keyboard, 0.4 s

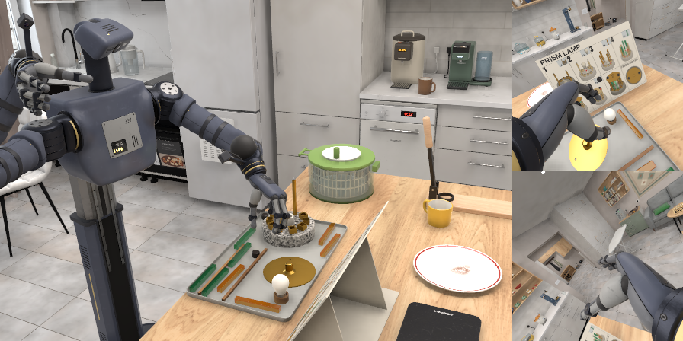R -369 219 960, 92 13 -37, -37 -5 -93, 96, tips 15 -12 123, 21 106 124, 4 106 125, -13 107 122, -28 104 102. L -15 666 1178, -15 92 -35, -81 10 58, 58, tips 15 -10 124, 24 -83 125, 7 -83 125, -10 -40 66, -21 -39 59. Camera 866, -2 40 92, 100 6 0

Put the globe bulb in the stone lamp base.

L> d19 f69 s35 i15 e2 l6
